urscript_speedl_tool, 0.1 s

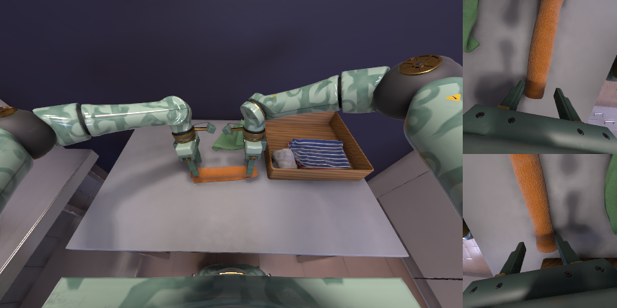R 63 471 317, -4 97 -24, -1 24 97, 59. L -125 471 313, 15 96 -24, 1 -24 -97, 59. Base. Head 0 52. Camera 1338, 0 79 62, 100 0 0

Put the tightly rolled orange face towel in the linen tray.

speedl(in_tool([-0.017, 0.065, -0.002, 0.61, -0.07, 0.05]), a=5) # right
rq_move(118) # right
speedl(in_tool([0.017, -0.051, 0.004, -0.66, 0.04, -0.22]), a=5) # left
rq_move(118) # left
set_base([0.000, 0.000, 0.00])
set_head([0.00, 0.00])
